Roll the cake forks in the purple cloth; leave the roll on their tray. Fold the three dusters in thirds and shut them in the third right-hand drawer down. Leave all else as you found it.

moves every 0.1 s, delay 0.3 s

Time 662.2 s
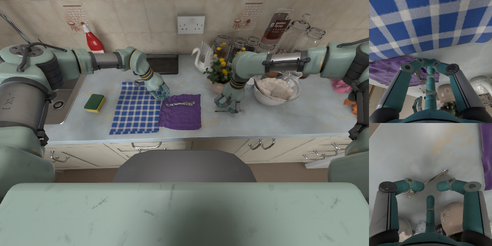C560 R556629347500600500460500592028t500478632i519511633m481511633e609542311 L477634370537593507463508593000t500505648i507496647m494498648e411552317 E500560

R511507501500519500500
R507512500500513500500
R503515499
R501512499
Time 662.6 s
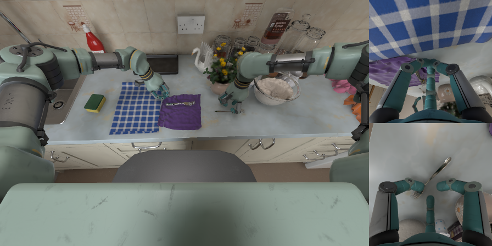C560 R560631349500600500485500599028t500478632i519511633m481511633e611542309 L477634370537593507463508593000t500505648i507496647m494498648e411552317 E500560

hold
hold
hold
R499498498
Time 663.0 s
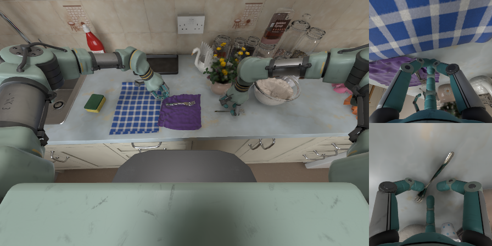C560 R561636349500600500491500600028t500478632i519511633m481511633e611545309 L477634370537593507463508593000t500505648i507496647m494498648e411552317 E500560

hold
R499499499
R499502499
R499504499
R499506498
R499504499
hold
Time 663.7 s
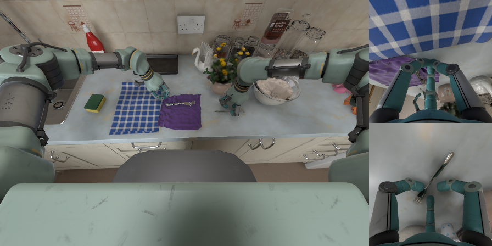C560 R561636349500600500491500600028t500478632i519511633m481511633e611546309 L477634370537593507463508593000t500505648i507496647m494498648e411552317 E500560

R500500499
hold
hold
hold
